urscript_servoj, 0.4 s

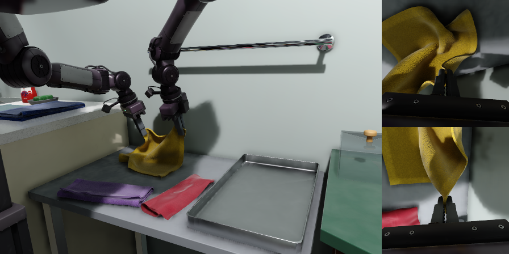R joints 72 -5 -117 51 -52 -16 60, 566 23 854, 32 -5 -95, 95 1 32, 3. L joints 18 1 10 64 -31 -66 -10, 586 201 829, 26 -22 -94, 52 85 -5, 3. Torso joints 871. Base. Camera -257 -432 1104, 86 44 -25, 44 -90 -4
servoj([1.2627, -0.0957, -2.0477, 0.8913, -0.9144, -0.2874, 1.0479]) # right
rq_move(248) # right
servoj([0.3203, 0.0094, 0.1677, 1.1183, -0.5484, -1.1516, -0.1782]) # left
rq_move(248) # left
set_torso([0.871])
set_base([0.000, 0.000, 0.0000])

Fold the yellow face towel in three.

servoj([1.3214, -0.0284, -2.0131, 1.0729, -0.9697, -0.3660, 1.1267]) # right
rq_move(246) # right
servoj([0.2114, 0.0642, 0.1134, 1.3620, -0.6795, -1.2126, -0.2501]) # left
rq_move(247) # left
